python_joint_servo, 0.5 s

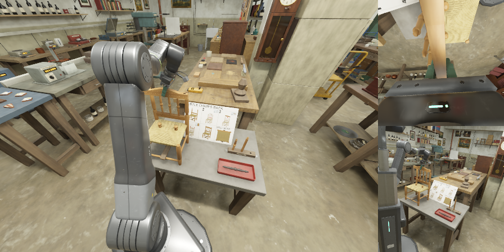R joints 46 37 50 22 89 -79, 491 -415 459, 32 22 -92, -56 83 1, 22. Torso joints 407. Base. Head -43 42. Camera -107 -59 816, 54 -50 -67, -68 -73 0
arm.servo_j([0.806, 0.645, 0.872, 0.390, 1.557, -1.386])
arm.gripper.move(0.022)
torso.move(0.407)
base.move(0.000, 0.000, 0.000)
head.move(-0.746, 0.734)

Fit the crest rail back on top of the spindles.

arm.servo_j([0.816, 0.744, 0.579, 0.395, 1.736, -1.317])
arm.gripper.move(0.000)
